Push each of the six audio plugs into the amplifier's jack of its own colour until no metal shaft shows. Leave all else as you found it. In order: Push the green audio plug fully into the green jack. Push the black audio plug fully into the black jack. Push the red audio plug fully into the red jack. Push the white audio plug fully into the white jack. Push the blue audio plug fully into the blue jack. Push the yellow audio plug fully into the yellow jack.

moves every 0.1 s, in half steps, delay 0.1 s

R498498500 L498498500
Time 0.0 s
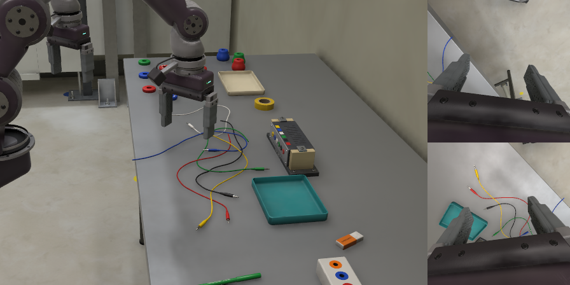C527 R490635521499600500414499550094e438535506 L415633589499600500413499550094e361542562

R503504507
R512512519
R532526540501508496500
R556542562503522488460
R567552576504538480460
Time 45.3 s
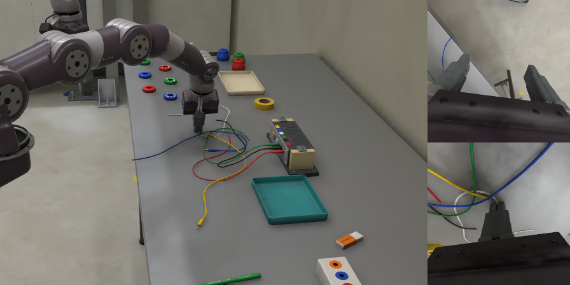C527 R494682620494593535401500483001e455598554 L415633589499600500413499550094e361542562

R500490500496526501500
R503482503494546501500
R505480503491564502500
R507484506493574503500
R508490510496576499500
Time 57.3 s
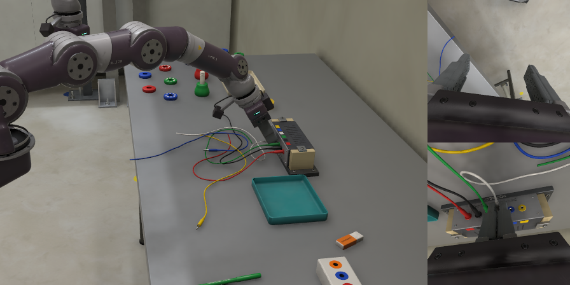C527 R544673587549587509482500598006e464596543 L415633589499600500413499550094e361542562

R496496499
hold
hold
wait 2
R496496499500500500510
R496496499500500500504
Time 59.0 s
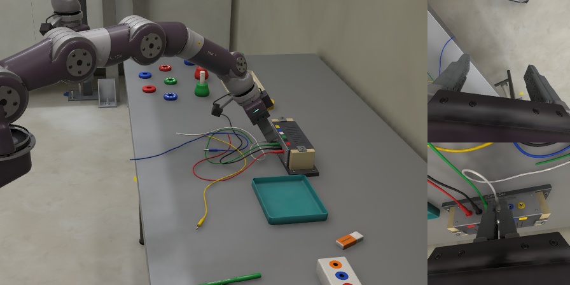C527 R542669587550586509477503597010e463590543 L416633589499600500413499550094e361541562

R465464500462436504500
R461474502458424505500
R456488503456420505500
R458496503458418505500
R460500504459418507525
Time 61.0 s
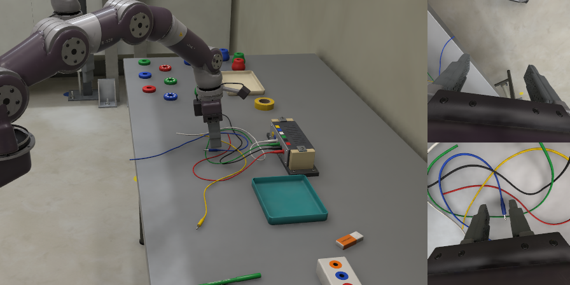C527 R506679591513599501504500400035e456585549 L416633589499600500413499550094e361542562

hold
hold
R498498498500500500483
R497500493
R496502489500502500500
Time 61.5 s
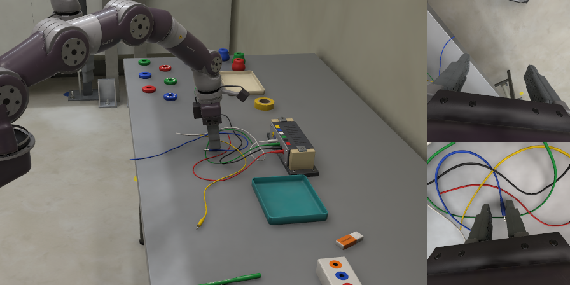C527 R506680590512599501504500400018e457585549 L415633589499600500413499550094e361542562

R496504489
R497506493
R497508497
R498508500
R498508502
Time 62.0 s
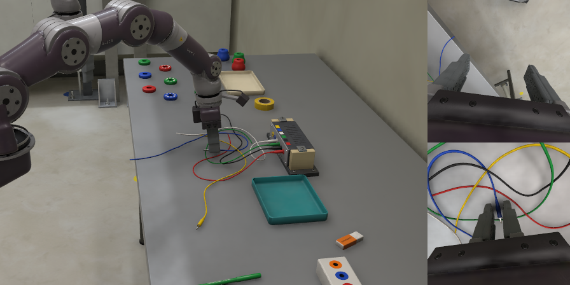C527 R506682589512599501503500400018e457586548 L415633589499600500413499550094e361542562

R498508500
R498508500
R498498500
hold
hold
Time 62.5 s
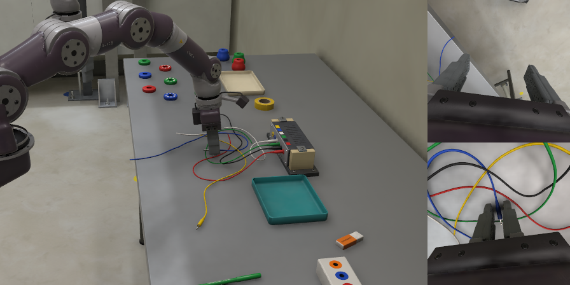C527 R506683589512599501503500400018e457587549 L415633589499600500413499550094e361542562

hold
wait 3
R498500500500500498482
hold
hold
R498502502500500500500
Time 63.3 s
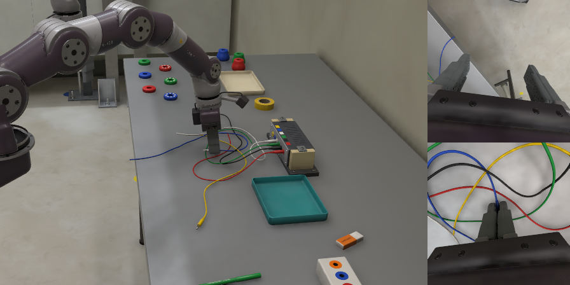C527 R506683589513599501503500400006e457587549 L415633589499600500413499550094e361542562

hold
hold
R498484500502506498500
R496468499506516499500
R485460495517546498500
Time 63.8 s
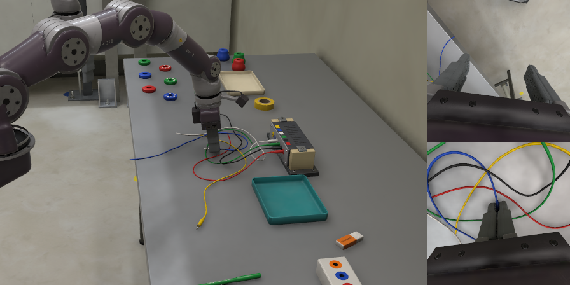C527 R506679589514599503493504400006e456584548 L416633589499600500413499550094e361542562

R472466490528576494500
R466476486536590494500
R464488486542592497500
R466494486542592503500
R466496486543592509500
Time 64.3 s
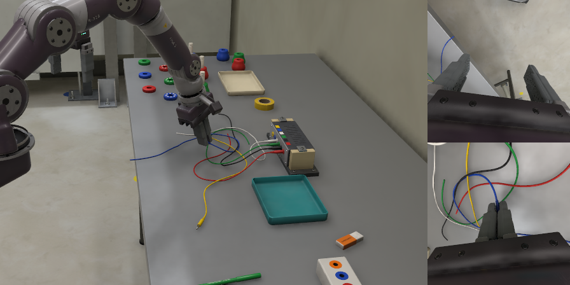C527 R498675586525595519429532438006e450568543 L415633589499600500413499550094e361542562

R464496486542592515500
R462496486538590523500
R459496483532590530500
R459500483528588533500
R460508487528588533500
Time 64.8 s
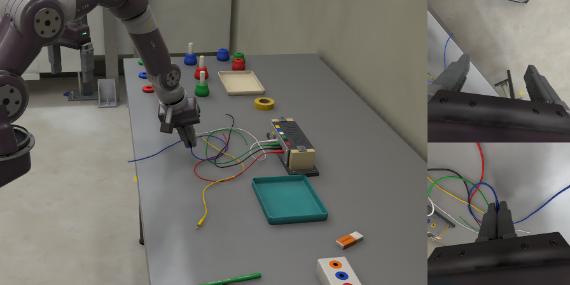C527 R488675581527592527405520525006e446563539 L415633589499600500413499550094e361542562

R467516493528580529500
R484524500520554519500
R500526508510524508500
R506520510503508503500
R505510507500502500512
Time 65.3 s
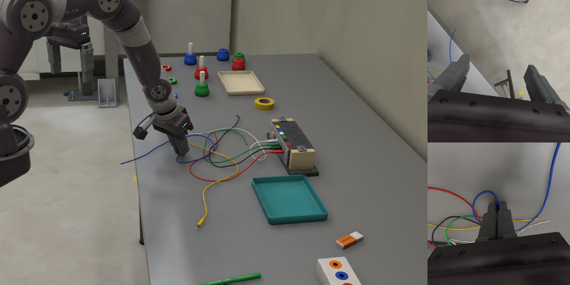C527 R486681582525592530423500564006e444570537 L416633589499600500413499550094e361542562

hold
hold
hold
R498496500502498498517
R498490502502492500500
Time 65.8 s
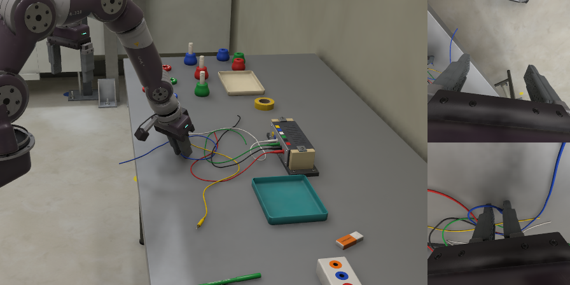C527 R486682582525592531422500563035e444570538 L415633589499600500413499550094e361542562

R496484501500482500500
R496484501502460500500e492512470 Le502498500
R494486501504440499500
R491486502509430498500
R491488502511432496500
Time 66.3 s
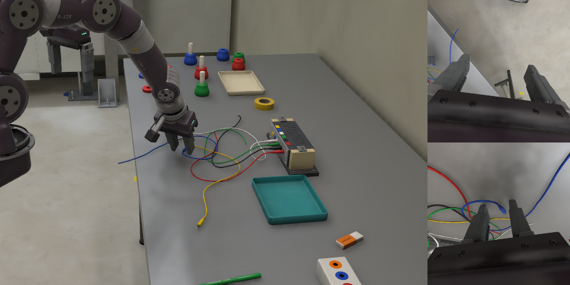C527 R485678583511591541404499527035e442575529 L415633589499600500413499550094e361541563

R493490503511448496500
R494494501509466498500
R496496499504484499500
hold
R496496499500500498500
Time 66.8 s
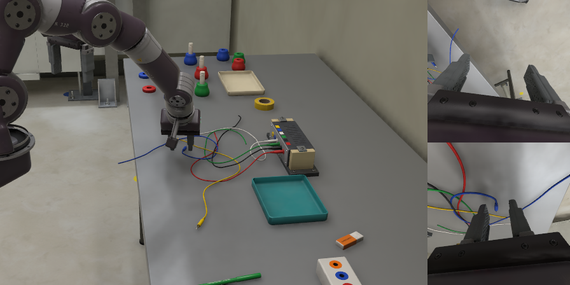C527 R484677583500588548400500499035e444578526 L415633589499600500413499550094e361541563

hold
hold
hold
hold
R502500511500510500500
R505500522500520500500
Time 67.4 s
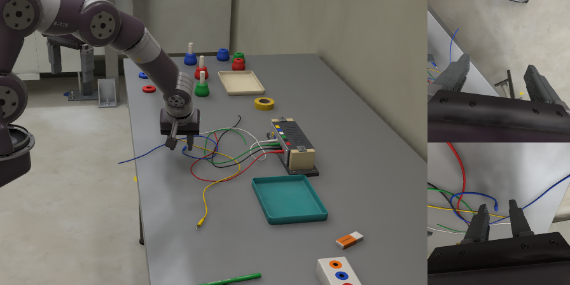C527 R484677584501588548400501500035e443578526 L415633589499600500413499550094e361541563

R505500526500522500500
R505498524500520500500
R501498515500514500500
hold
hold
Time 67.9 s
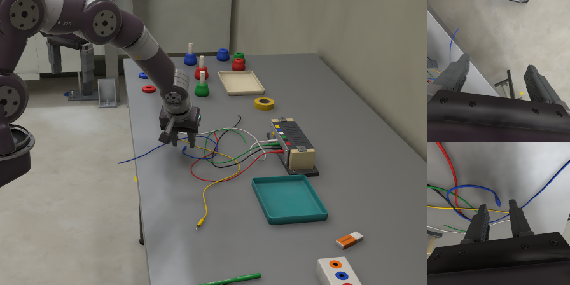C527 R485678589508588547401500517035e443578530 L415633589499600500413499550094e361541562

hold
R498500500500500500483
R498504500496498501500
R500508500492498500500
R500510500494500501500
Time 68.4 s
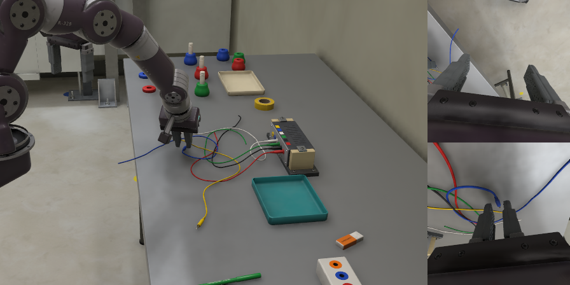C527 R486679589507589544401500516018e444579531 L415633589499600500413499550094e361541563

R498508500
R498508498
R498508498
R498508500
R496510499
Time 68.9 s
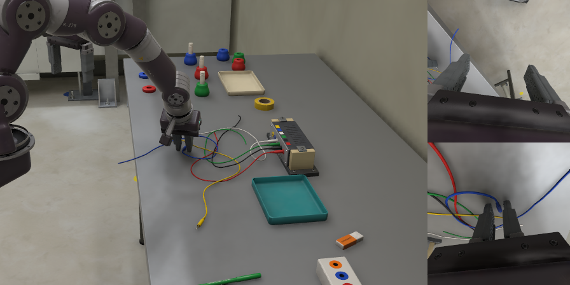C527 R486682589507590543401500516018e444581532 L415633589499600500413499550094e361541562

R496510499
R498498500
hold
hold
hold
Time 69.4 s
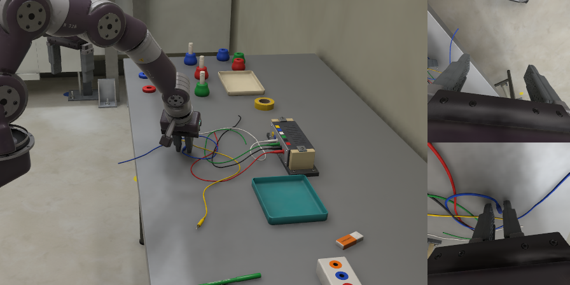C527 R486682589507590543401500516019e445580532 L416633589499600500413499550094e361541563

hold
hold
R496500499
R496502499500500500482
hold
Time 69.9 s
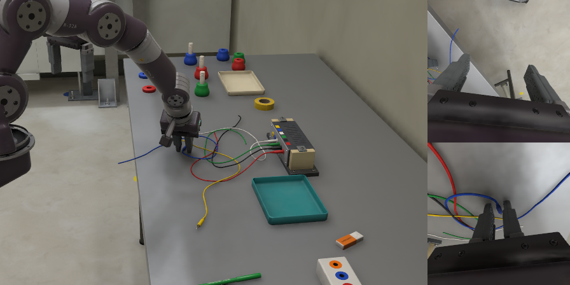C527 R486682589507590544401500516006e444580532 L415633589499600500413499550094e361541563

hold
hold
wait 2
R502488500
R506468501498502500500
R512438501496514499500
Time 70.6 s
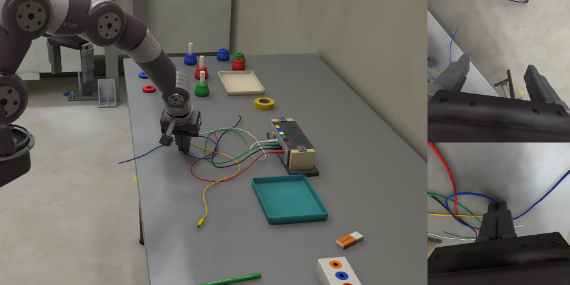C527 R487679589507590543401500517006e444578532 L416633589499600500413499550094e361541563

R521418498496532499500
R541420499494548499500
R561438501495558497500
R577468503497562493500
R587490503502566492500
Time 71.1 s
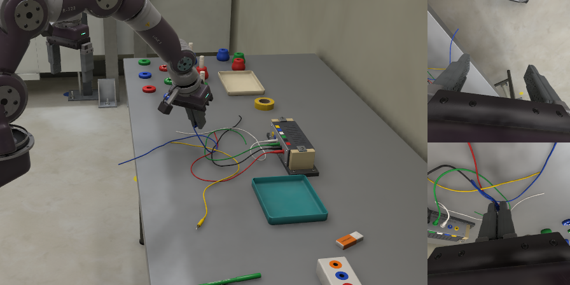C527 R500663589526591532418503557006e445566535 L415633589499600500413499550094e361541562

R589502503505566489500
R588504501507566485500
R592502502512564482500
R594506502514560483500
R591520504514552483500
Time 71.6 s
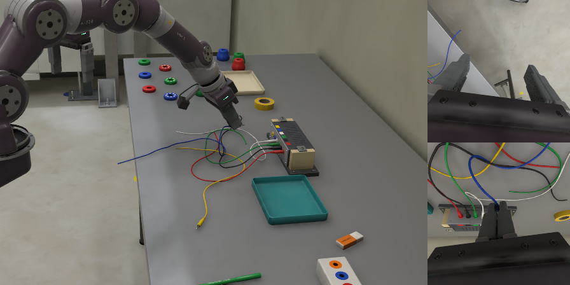C527 R527666591551585515468502595006e452580541 L415633589499600500413499550094e361541562

R581534504512540484500
R555536502506522489500
R524528501
R506514501
hold
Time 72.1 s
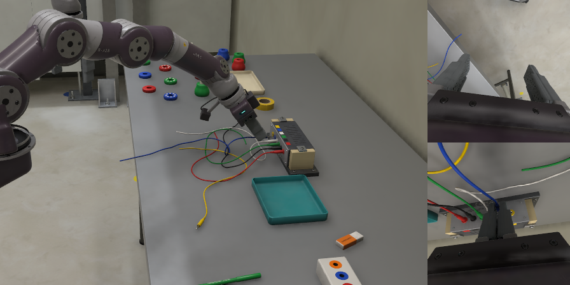C527 R538673591558581510482500598006e457596544 L416633589499600500413499550094e361541562

hold
hold
R498498498
R500500498
R504500499
R506498499
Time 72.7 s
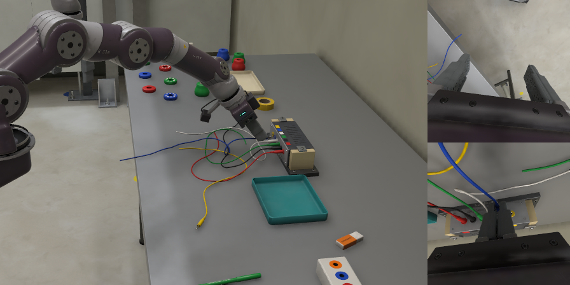C527 R538674591558581511482500598006e457597544 L415633589499600500413499550094e361541562

R508498500
R508498502
R512496501501500494500
R516496501504500480500
R520494504506500473500
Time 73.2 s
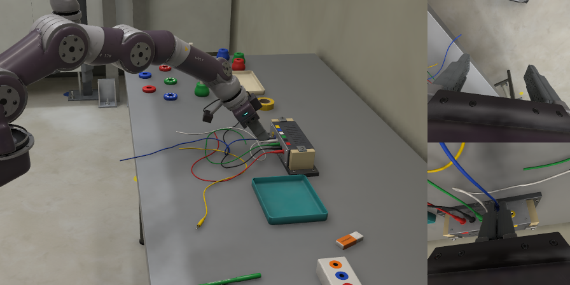C527 R539674591559580510482501598006e457600544 L415633589499600500413500550094e361541562

R521494505504500480500
R523492505 L502500498
R528492504 L502500498
R502502498500500500500 L504500499
hold
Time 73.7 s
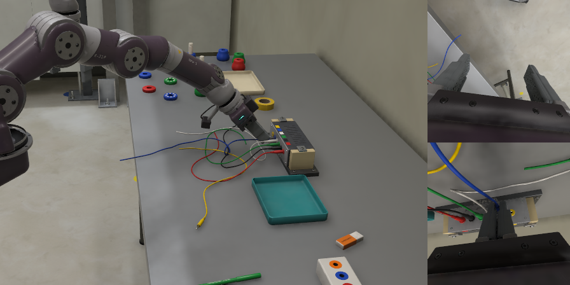C527 R540674592566574512482501598006e455601544 L415633589499600500413500550094e361541563

hold
hold
R502492498
L496498499
hold
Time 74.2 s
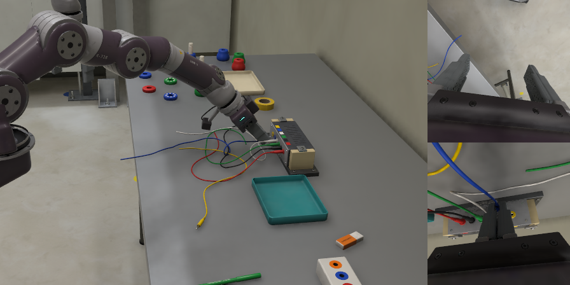C527 R540675591566575511482501598006e455601544 L415633589499600500413499550094e361541562

hold
R502496500
hold
hold
R498496500
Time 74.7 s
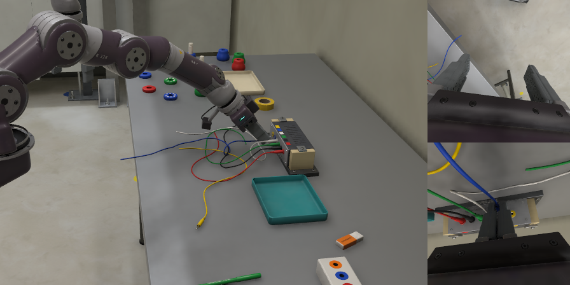C527 R540675591566575511483501598006e455601544 L416633589499600500413499550094e361541562

R492496498500500500500
R492492498500500510500
R492488500500500520500
R492490500499500516500
hold
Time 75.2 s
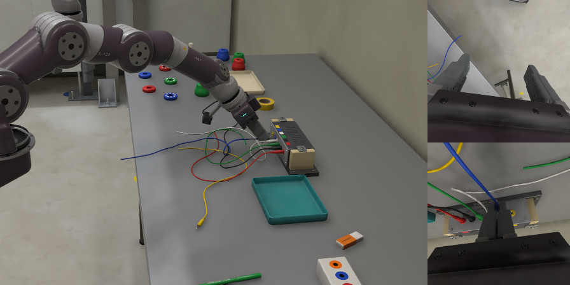C527 R539674592559580510482500598006e457597544 L416633589499600500413499550094e361541562

hold
R498496500
R498496502
R500498502
R504498501
R506498501
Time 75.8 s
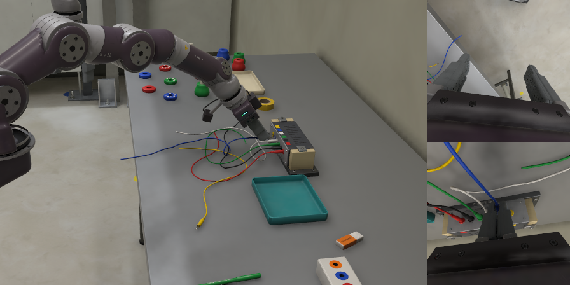C527 R539674592558581510482500598006e458598545 L416633589499600500413499550094e361541562

R508496502
R510496500
R512498503502498500500
R508498502
hold
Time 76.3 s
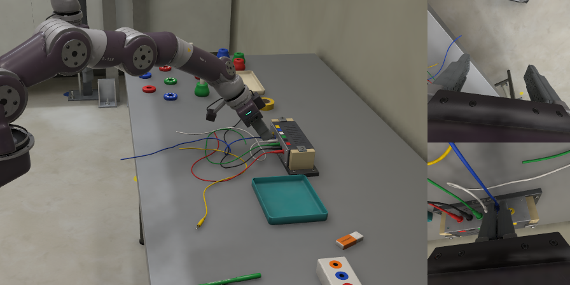C527 R542673592557581510482500598006e459601545 L416633589499600500413499550094e361541563

hold
hold
hold
hold
R502498500501500496500
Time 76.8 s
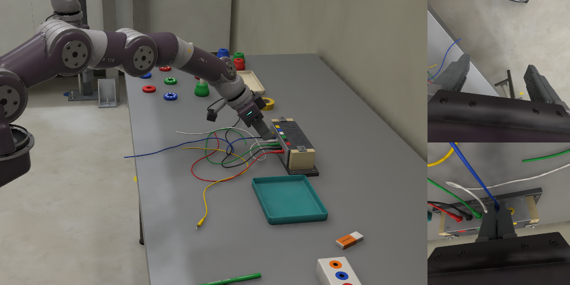C527 R542673592558581510482500598006e459601545 L416633589499600500413499550094e361541563

R504498501503500486500
R506496501506500475500
R505494503504500480500
R507494504504498493500
R511494505
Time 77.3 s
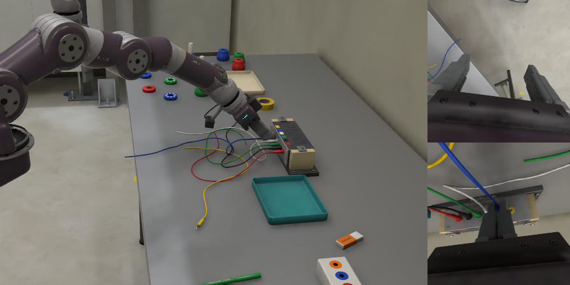C527 R542674592567573512483500598007e456602544 L415633589499600500413499550094e361541563

R516494503
R518496504
R520496504501500494500
R520496504
R500498500500500500500
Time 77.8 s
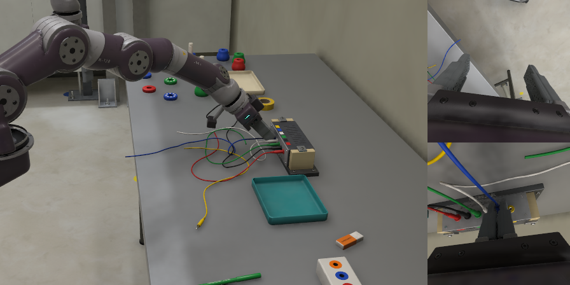C527 R543674592567573512483500598007e457603544 L415633589499600500413500550094e361542563

R500498500502498498500
hold
R502498500500500498500
hold
hold
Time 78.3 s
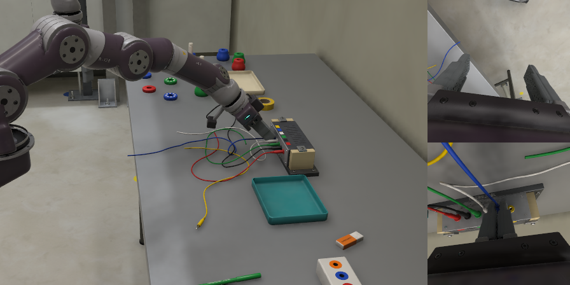C527 R543674592567573512482500598007e457603544 L415633589499600500413499550094e361541563

R502496502501500496500
hold
R503496503
hold
hold
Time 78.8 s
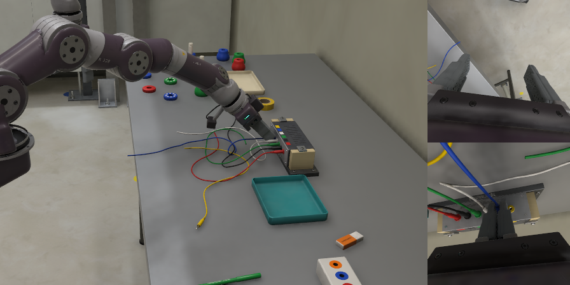C527 R543674592568573512483500598007e457603544 L415633589499600500413499550094e361541563

hold
R498498500500500500500
hold
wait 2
R496496499
hold
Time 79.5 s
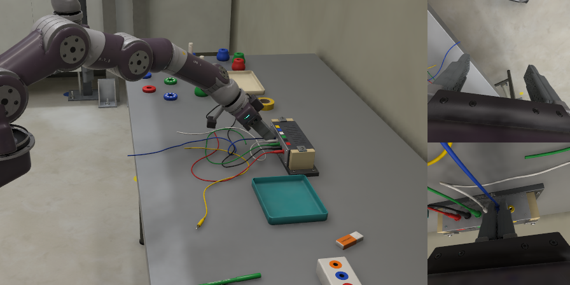C527 R543674592567573512483500599007e456603544 L416633589499600500413499550094e361541563

hold
hold
R498496500500500500510
R498496500500500500504
R497494497500500498500
